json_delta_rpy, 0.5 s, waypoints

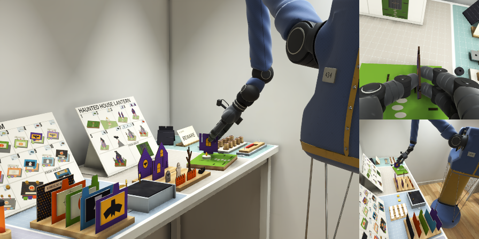R 79 -887 93, 40 -50 -77, -74 -67 6, 0, tips 0 -11 176, 15 9 177, -15 10 177. Base. Camera 1143 1126 551, -41 -90 -17, -91 41 0

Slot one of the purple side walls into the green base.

{"arm": {"position": {"x": -2.0, "y": 2.7, "z": -9.2}, "rotation": {"roll": 1.9, "pitch": -0.8, "yaw": -1.0}, "thumb": {"thumb_x": 0.0, "thumb_y": 10.3, "thumb_z": -4.6}, "index": {"index_x": 0.0, "index_y": -7.2, "index_z": -3.4}, "middle": {"middle_x": 0.0, "middle_y": -9.0, "middle_z": -3.7}}, "base": {"forward": 0.1, "left": 0.0, "turn_left": 0.0}}
